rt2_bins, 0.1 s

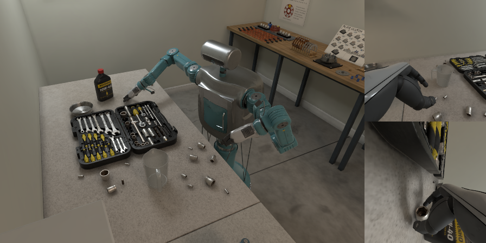R 439 -581 869, 18 -68 -71, 97 25 0, 28, tips 15 17 124, 15 76 125, 6 43 74. L 519 394 1143, -6 -61 -79, -100 9 0, 17, tips 15 -24 124, 15 -70 126, 7 -43 74. Base. Camera 1190 894 1807, -53 -62 -57, -76 65 1

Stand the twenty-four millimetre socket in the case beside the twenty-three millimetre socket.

0 128 128 128 128 128 128 198 128 128 128 128 127 128 128 128 128 128 128 128 128 128 128 212 128 128 128 128 128 128 128 128 128 128 128 128
